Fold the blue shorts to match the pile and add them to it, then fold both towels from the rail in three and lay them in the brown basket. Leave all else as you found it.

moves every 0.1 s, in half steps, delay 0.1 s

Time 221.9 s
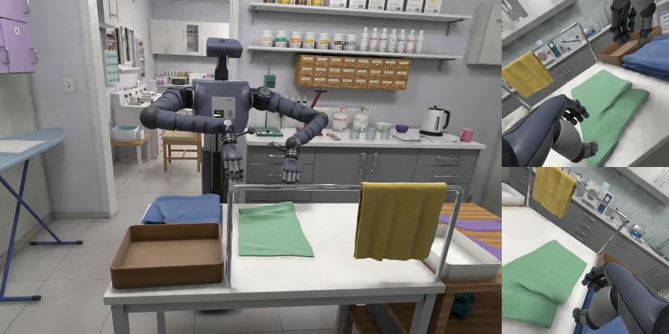C519 R494617550514599491514489402045t515517624i521576625m504577625r487577622l472579609e403563574 L544635572484597481504520598045t515484625i521423626m504423625r488423621l473421609e599575669

R517520470502502501500 L509498426504500499500
R516520467 L510498428504500499500
R516522467 L509500432504500499500
R514526467500502500500 L509498434504500499500
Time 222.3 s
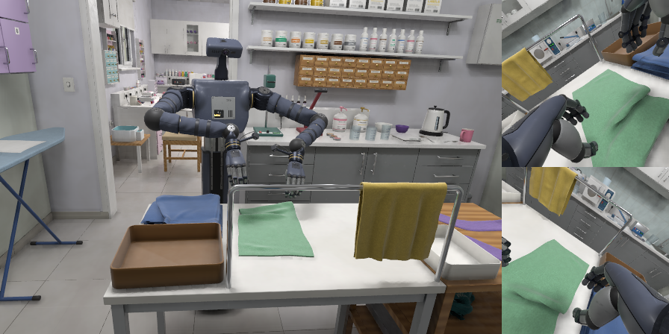C519 R498621543514599492513491401045t515517624i521576625m504577625r487577622l472579609e407565574 L546635555485598485503516599045t515484625i521423626m504423625r488423621l473421609e594576655

R512526466502502499500 L508498436504500499500
R512526466502502499500 L508498438504500499500e472490446
R510528465 L507500442504498499500e470490446
R509530467500502500500e520508502 L508498442504498499500
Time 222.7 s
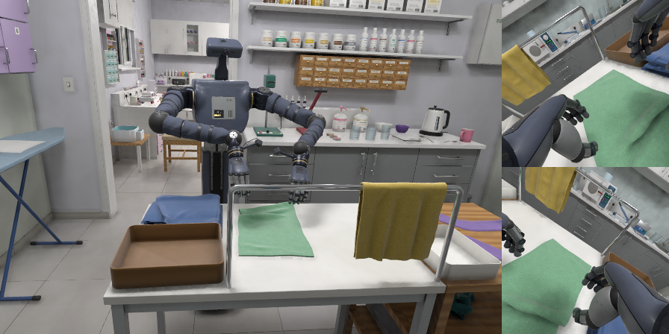C519 R501627535515599494512492401045t515517624i521576625m504577625r487577622l472579609e411568575 L548635541485598489504511599045t515484625i521423626m504423625r488423621l473421609e588574642

R508532465e522508502 L507500446505500497500
R509532463502502501500 L505500447505500497500
R506536464 L504510449504500499500
R507546462502500499500 L505530454504500501500
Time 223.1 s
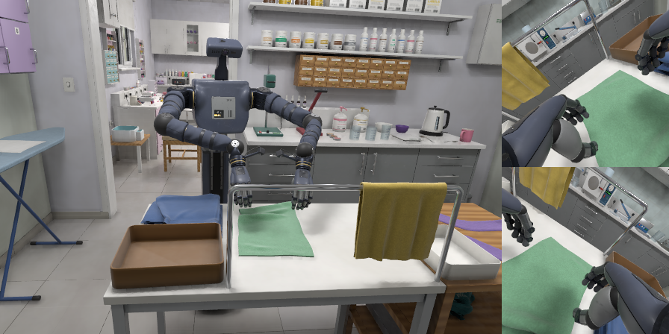C519 R503634527514599495511493401045t515517624i521576625m504577625r487577622l472579609e417571575 L549635529486599494504507600045t515484625i521423626m504423625r488423621l473421609e580573631

R507556462504500499500 L504550457504500499500
R506556466504500499500 L504558464
R504552470 L502558471502500499500
R502540478502500501500 L503546482
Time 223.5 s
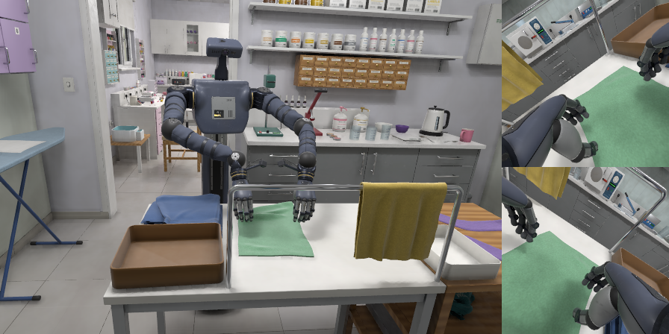C519 R504645519514599498511497401045t515517624i521576625m504577625r487577622l472579609e423577578 L550644520486599497504504600045t515484625i521423626m504423625r488423621l473421609e567578622

R503526484 L501530488500498500500
R500512492 L502514494500498500500
L501506498
hold
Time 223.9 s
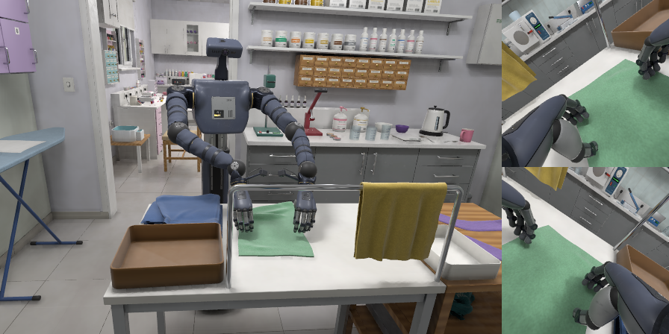C519 R505652516514599500511498401045t515517624i521576625m504577625r487577622l472579609e428580580 L550652517486599498503502600045t515484625i521423626m504423625r488423621l473421609e558582618

hold
R499506502 L499506502
R499514502498502499500 L499512502498500499500
R501516502 L498514501
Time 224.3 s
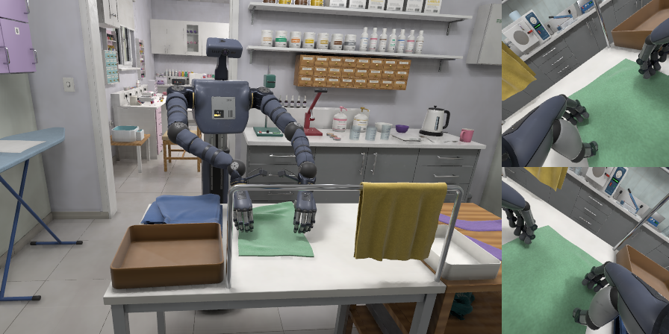C519 R504652516514599499511498401045t515517624i521576625m504577625r487577622l472579609e428580580 L550652517486599498503502600045t515484625i521423626m504423625r488423621l473421609e557582618

R501514502498500499500e504500501 L499512502498500499500
R499510502 L499508502
hold
hold
